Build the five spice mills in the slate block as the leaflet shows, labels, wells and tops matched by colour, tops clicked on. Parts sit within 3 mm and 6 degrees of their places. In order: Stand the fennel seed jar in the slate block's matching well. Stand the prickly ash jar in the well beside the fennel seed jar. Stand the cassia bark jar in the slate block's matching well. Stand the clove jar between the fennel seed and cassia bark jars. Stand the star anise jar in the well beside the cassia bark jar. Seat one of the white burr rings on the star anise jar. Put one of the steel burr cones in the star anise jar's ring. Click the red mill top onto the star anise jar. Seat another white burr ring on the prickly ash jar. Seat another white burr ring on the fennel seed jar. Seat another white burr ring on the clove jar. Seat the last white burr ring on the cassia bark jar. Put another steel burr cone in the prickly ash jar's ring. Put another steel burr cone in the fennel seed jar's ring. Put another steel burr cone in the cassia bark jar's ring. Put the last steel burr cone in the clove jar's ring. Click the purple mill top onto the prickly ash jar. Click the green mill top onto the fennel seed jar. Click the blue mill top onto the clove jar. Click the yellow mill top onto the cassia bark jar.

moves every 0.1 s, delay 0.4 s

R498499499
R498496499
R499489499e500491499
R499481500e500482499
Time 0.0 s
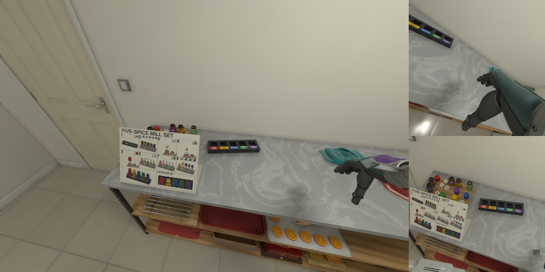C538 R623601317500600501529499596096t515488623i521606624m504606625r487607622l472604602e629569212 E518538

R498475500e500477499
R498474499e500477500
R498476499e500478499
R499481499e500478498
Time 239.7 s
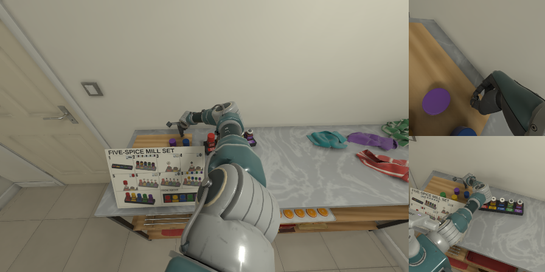C545 R462666421484598490459502591001t516535624i516557626m507545564r490542557l478542552e526576349 E430545

R501503497
hold
hold
R500501498
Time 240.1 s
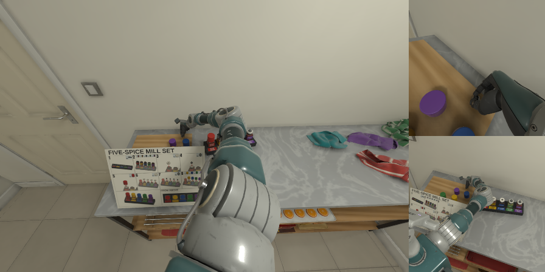C545 R463667422470594485459502591001t516535625i516558626m507545565r490542558l478542552e528580347 E430545

Rl500499501
R500501497t500508497i501491497
Rt500509497i502490497r499500499l501500500
Rt500511497i502488496m500500499r499501499l500501499
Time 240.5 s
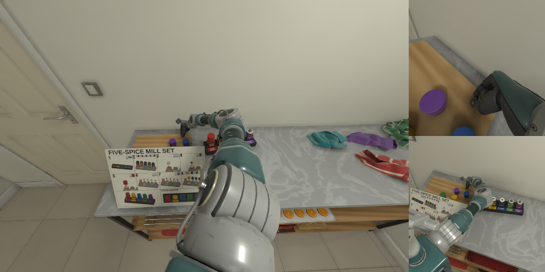C545 R463667422470594485459502591001t516535624i516557626m507545565r490542558l478542552e528581347 E430545

Rt500512496i502487495r500501498
Rt500510497i502490497r500500499
Rt500503499i501497499r500499500
Rt500499500i500501500m500500501r500499501l501499501
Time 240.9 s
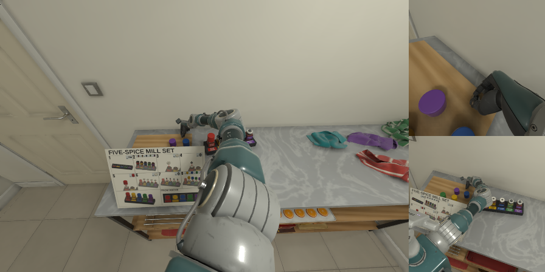C544 R463668422470594485459502591001t517535624i516557626m507545564r490543557l478542552e528582347 E430545

Rt500499500i499502500r500500501
Rt500498500
Rt500498500i500502500
Rt499494500i499507500m500500501r500500501l500500501
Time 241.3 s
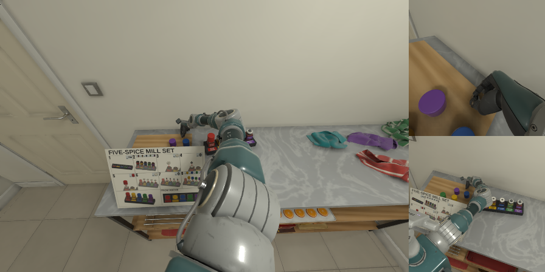C544 R463668422470594485459502591002t517534624i516558626m507545564r490542557l478541552e528582347 E430545

Rt499494500m500501503r500498503l500500503
Rt499497500m500499506r500498504
Ri500501499r500498504l500500503
Rm499500502r500499503
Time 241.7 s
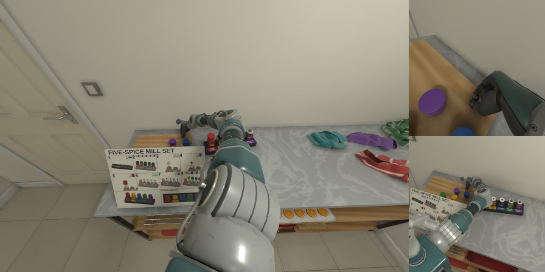C545 R463668422470594485459502591007t516531624i516561626m507545565r490542558l478541553e528582347 E430545

Rm499500502r500500502l500500502
Rm500499503r500500502
Rm500499503
Rr500500502
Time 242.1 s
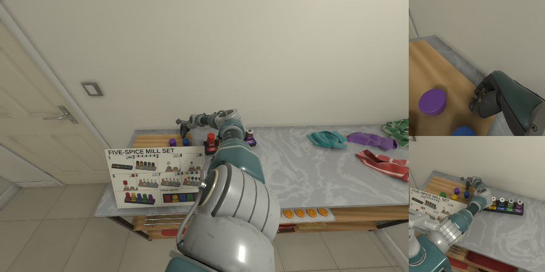C545 R463668422470594485459502591012t516528624i515565625m506544571r490539563l478541557e528582347 E430545

Rr500501501l501499501
Rl501498502
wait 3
R500498497
hold
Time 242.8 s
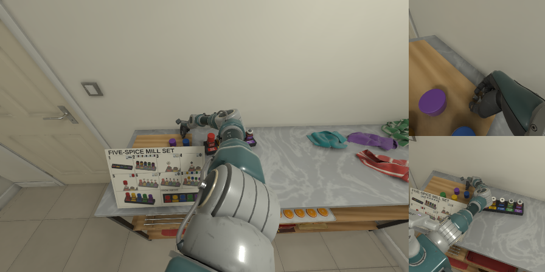C545 R463668422470594485459502591012t516528624i515566625m506543574r490540566l479539560e528582347 E430545

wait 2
R498497497502501494500
R497495496505501487500
R496494496507501484500
R496495496507501484500
R496496496507501484500
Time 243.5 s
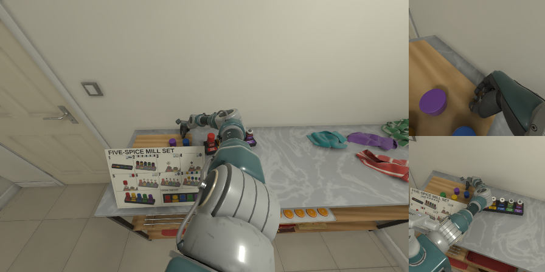C545 R463668421471594485459502591012t516528624i515566625m506543574r490540566l479539560e527580347 E430545

R497496496507501483500
R498497497507501483500
R498498497506501484500
R498499497506500484500
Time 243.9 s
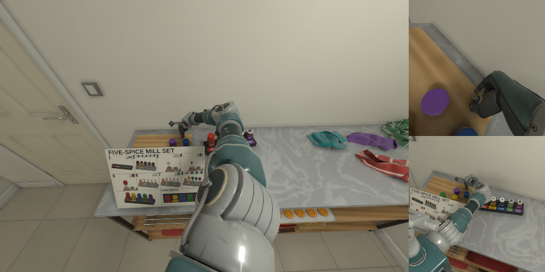C545 R462667421495600495461503592012t516528624i515566625m506543574r490540566l479539560e524575349 E430545

R498500497507500484500
R499501497507501484500
R499502497507501484500
R499502498506501484500
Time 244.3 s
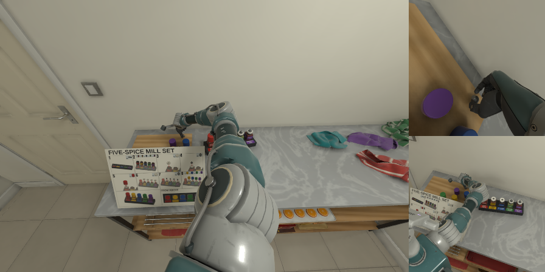C545 R461666420516599503463503593012t516528624i515566625m506543574r490540566l479539560e518577349 E430545

R499502498506500485500
R500500498504500490500
hold
hold
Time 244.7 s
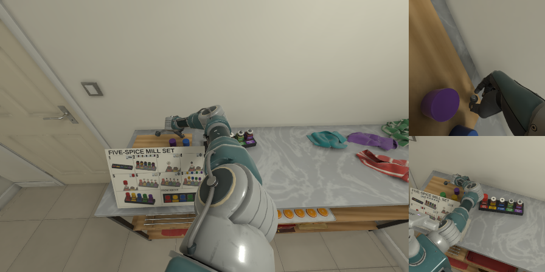C545 R462667420542590513465502594012t516528624i515566625m506543574r490540566l479539560e509581347 E430545

R501499498
hold
hold
hold
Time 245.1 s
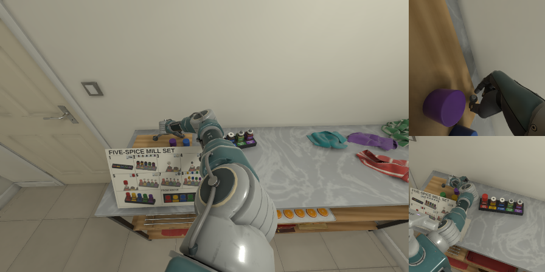C545 R462667421549585516465502594012t516528624i515566625m506543574r490540566l479539560e506583346 E430545

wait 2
R501500499500498500500t499505500i500496500
R501501500500497500500
R502500499500497500500t500505500i500496500
Rt500505500i500496500
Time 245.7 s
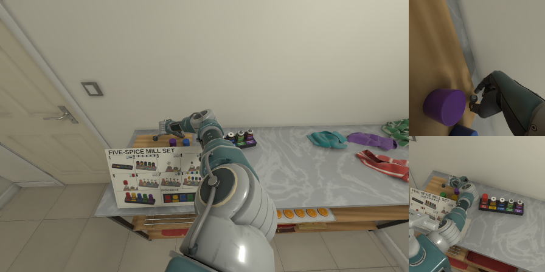C545 R462667420549585517465502594011t516528624i515566625m506543574r490540566l479539560e505583346 E430545

R501499498t500505500i500496500
Rt500505500i500496500
Rt500502499i500498499
Rt501507497i501493497m500500499r500500499l500500499
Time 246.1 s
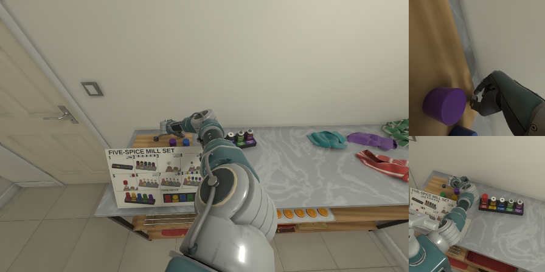C545 R462668421549585518462502592002t515534625i516560625m506543574r490540566l479539560e506582347 E430545

Rt502512496i502488496m500500497r500500497l501500497
Rt502514495i502487496
Rm500500497r500500497l501501497
Ri502487495m500500497r500500497l501500497
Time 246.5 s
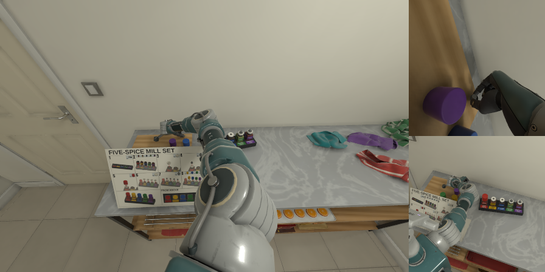C545 R462668421549585518462502592000t515536624i516559625m506543573r490540565l479539559e506583347 E430545

Rm500500497r500500497l500500498
Rm500500497r500500497l500500498
hold
Rm500500497r500501497l500501498
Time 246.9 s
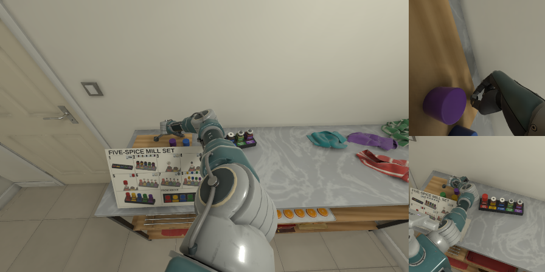C545 R462668421549585518462502592000t515537624i516559625m506544570r490540562l479539555e506583347 E430545

R501499499
Rm500500497l500501498
Rr499501499
hold
Rm500501499r500501499l500501499
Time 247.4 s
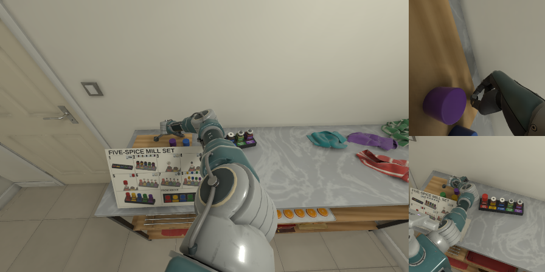C545 R462668421549585518462502592000t515537624i516559625m506544566r490541557l479540552e506583347 E430545

R501498498
hold
R501497498r499501500
R501496498
R501495499
R501494499
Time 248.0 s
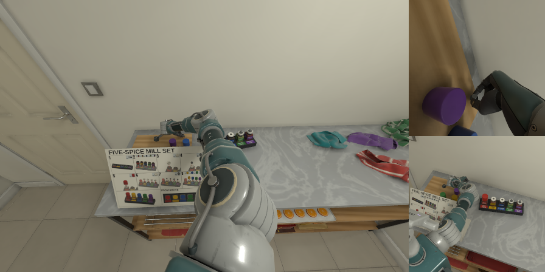C545 R462668421549585518462502592000t515537624i516559625m506545563r490542556l478542551e506583347 E430545

R502488498500500501500
R504478498498500504500
R510470498496500506500
R517464497495500507500
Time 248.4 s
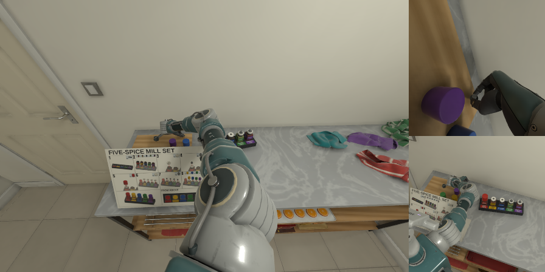C545 R462667421549585518462502592000t515537624i516559625m506545563r489543556l478542551e507582347 E430545

R524465495494500509500
R530470494491500512500
R538473492489500515500
R545471491489500516500
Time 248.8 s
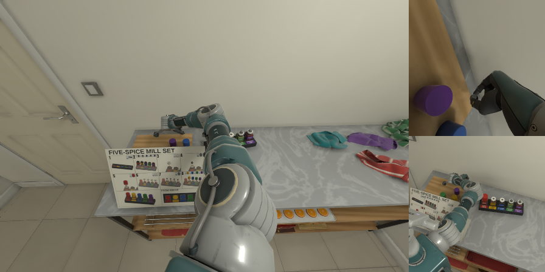C545 R465655420542590514461504592000t515537624i516559625m506545563r489543556l478542551e518573350 E430545

R550471489489500516500
R552475487488499516500e545464483
R551480486490500517500
R549484486493502519500
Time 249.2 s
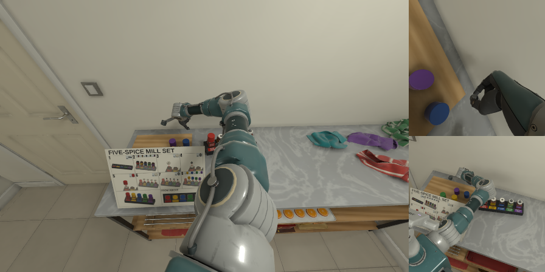C545 R480644418524597501460509591000t515537624i516559625m506545563r489543556l478542551e539558348 E430545

R549489485495503519500
R549493484496503520500
R548496483497503520500e547524467
R547499482497503519500
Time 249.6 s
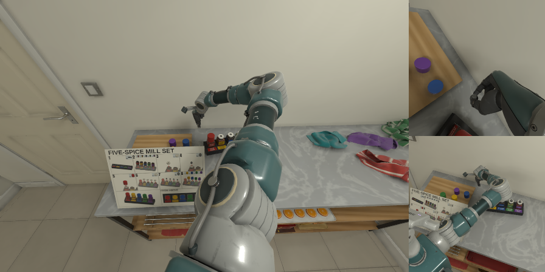C545 R500635413499599488457511590000t515537624i516559625m506545563r489543556l478542551e557544340 E430545

R541503483497503518500
R531506487497502515500
R519511491498501510500t501508498i502491497m500500499
R510516495t501504499i501494498
